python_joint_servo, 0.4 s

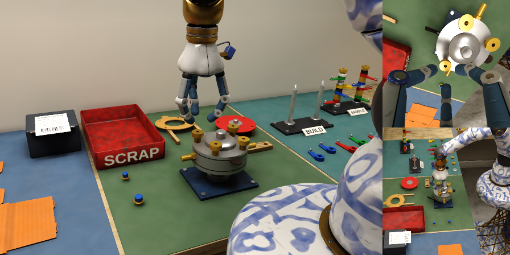R joints -39 29 -49 114 28 50 171, 466 -7 157, -1 0 -100, -96 29 1, 34, tips 0 -25 146, 21 12 147, -22 12 147. Torso joints 573. Base. Camera -65 379 429, 75 -52 -42, -56 -83 3
arm.servo_j([-0.675, 0.506, -0.852, 1.992, 0.495, 0.872, 2.990])
arm.gripper.move(0.034)
arm.move_thumb(0.000, -0.025, 0.146)
arm.move_index(0.021, 0.012, 0.147)
arm.move_middle(-0.022, 0.012, 0.147)
torso.move(0.573)
base.move(0.000, 0.000, 0.000)

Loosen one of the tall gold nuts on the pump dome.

arm.servo_j([-0.696, 0.615, -0.885, 2.018, 0.648, 0.823, 2.868])
arm.gripper.move(0.033)
arm.move_index(0.020, 0.012, 0.147)
arm.move_middle(-0.021, 0.013, 0.147)
